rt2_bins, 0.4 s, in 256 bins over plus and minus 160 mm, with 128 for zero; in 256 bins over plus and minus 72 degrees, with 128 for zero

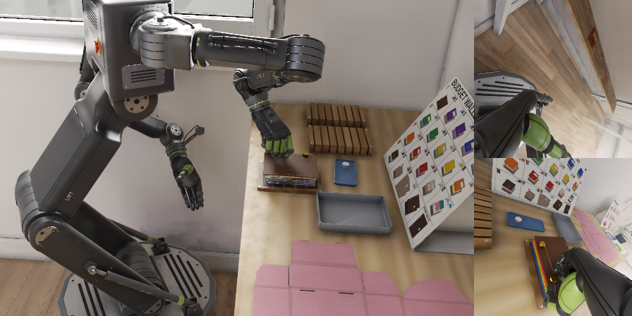R 343 -243 823, 0 0 -100, 30 -96 0, 12, tips 17 28 106, 17 66 108, 7 43 74, -10 41 66, -21 39 59. L 175 -23 607, -40 -91 -8, -52 16 84, 96, tips 15 12 123, 21 -106 124, 4 -106 125, -13 -107 122, -28 -104 102. Base. Camera -338 -1427 1616, 37 78 -51, 91 -41 3

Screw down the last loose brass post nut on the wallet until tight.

0 128 127 128 128 128 180 223 128 128 128 128 128 128 128 128 128 128 128 128 128 128 128 128 128 128 128 128 128 0 128 128 128 128 128 128 128 128 128 128 128 128 128 128 128 128 128 128
